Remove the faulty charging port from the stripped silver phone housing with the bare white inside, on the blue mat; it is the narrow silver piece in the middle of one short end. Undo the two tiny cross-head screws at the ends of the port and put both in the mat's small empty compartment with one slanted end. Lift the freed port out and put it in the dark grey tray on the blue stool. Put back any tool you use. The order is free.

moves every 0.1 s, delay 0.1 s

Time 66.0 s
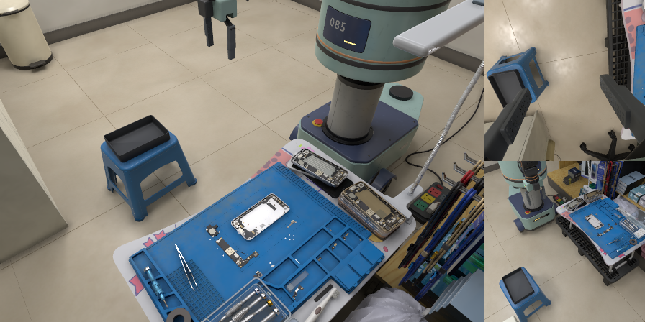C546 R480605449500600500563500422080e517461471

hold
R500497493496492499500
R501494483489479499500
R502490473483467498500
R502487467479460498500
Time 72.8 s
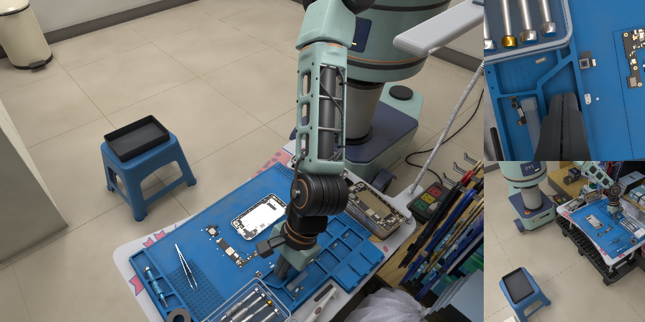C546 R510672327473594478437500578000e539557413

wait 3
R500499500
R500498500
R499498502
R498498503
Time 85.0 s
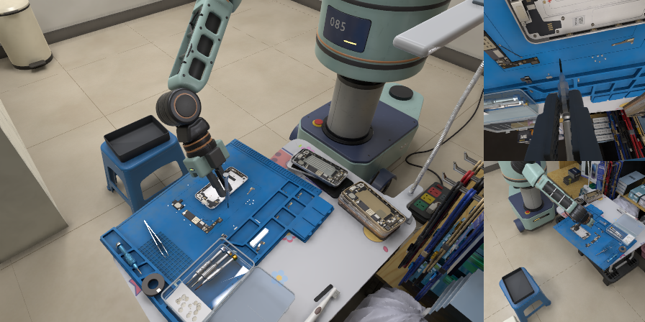C546 R486656368542583463566500575010e499556461

hold
R500500500
R500501500
R500503500
R500504500
R500505500
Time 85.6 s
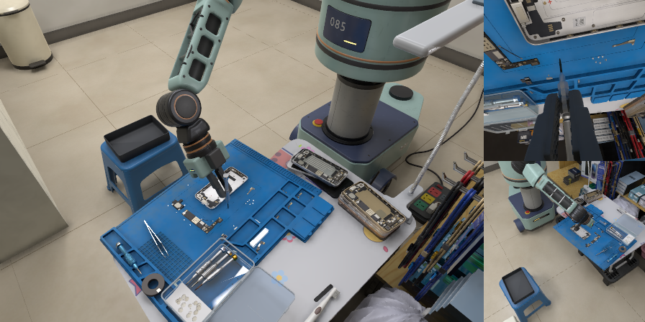C546 R486657369542583463566500575010e499557461

R500504500
R500504500
R500504500
R500505500
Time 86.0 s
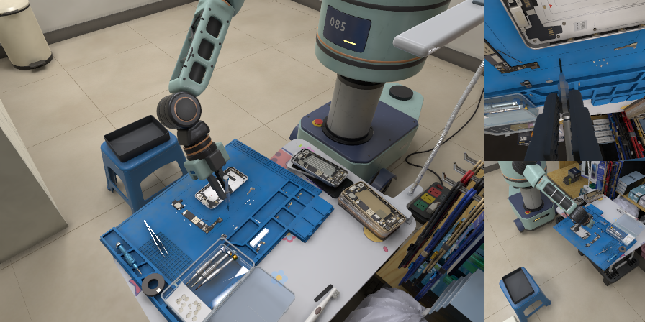C546 R486658368543583463566500575010e500558460

R500500500
hold
hold
hold
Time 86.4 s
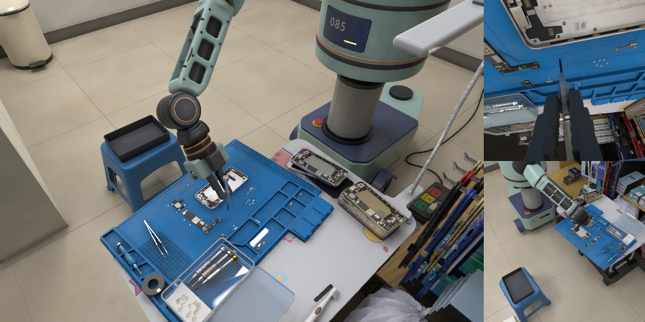C546 R486658368542583463566500575010e499558460

hold
hold
R500501500
R500503500501500501500
R499503501505500505500
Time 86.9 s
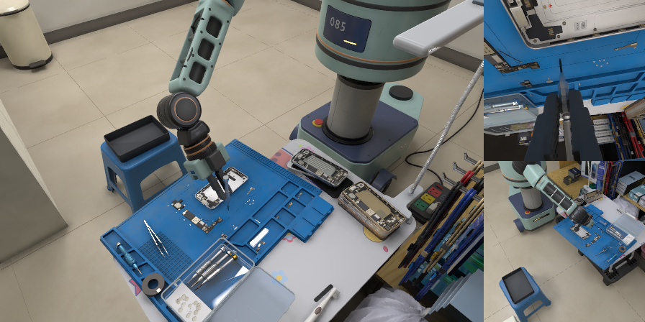C546 R486658368542583463566500575010e500558460

R498504502509500510500
R496504503513500515500
R496504505514500517500
R495504505515500518500
